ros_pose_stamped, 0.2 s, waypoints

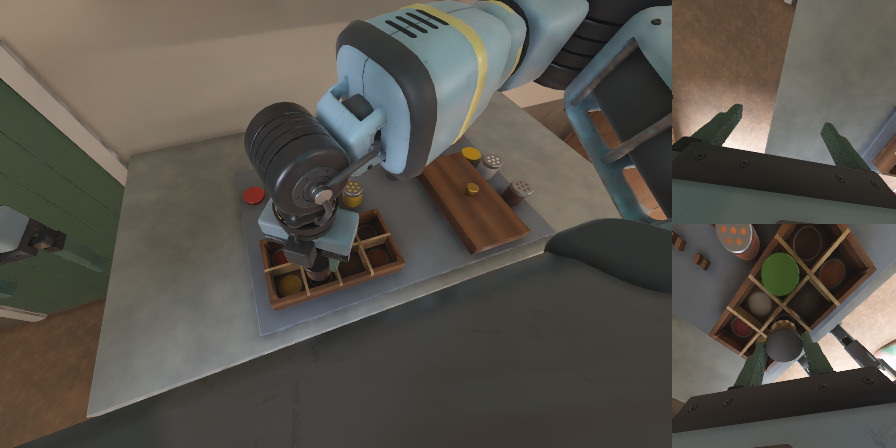R 359 -43 107, 1 -1 -100, -59 -81 1, 48. L 455 337 119, -1 0 -100, 0 -100 0, 110. Base. Head -19 58. Camera 203 -22 458, 50 -17 -85, -32 -95 0
right_pose: {position: {x: 0.3586, y: -0.0431, z: 0.1073}, orientation: {x: 0.951, y: -0.308, z: 0.005, w: 0.005}}
right_gripper: {position: 0.0479}
left_pose: {position: {x: 0.4547, y: 0.3368, z: 0.1192}, orientation: {x: 1.000, y: 0.000, z: -0.004, w: 0.000}}
left_gripper: {position: 0.1100}
base: {forward: 0.0000, left: 0.0000, turn_left: 0.000}
head: {pan: -0.330, tilt: 1.015}

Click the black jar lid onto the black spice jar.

right_pose: {position: {x: 0.3583, y: -0.0441, z: 0.1009}, orientation: {x: 0.951, y: -0.308, z: 0.005, w: 0.005}}
right_gripper: {position: 0.0374}
left_pose: {position: {x: 0.4549, y: 0.3371, z: 0.1189}, orientation: {x: 1.000, y: 0.000, z: -0.004, w: 0.000}}
base: {forward: -0.0001, left: -0.0002, turn_left: 0.000}
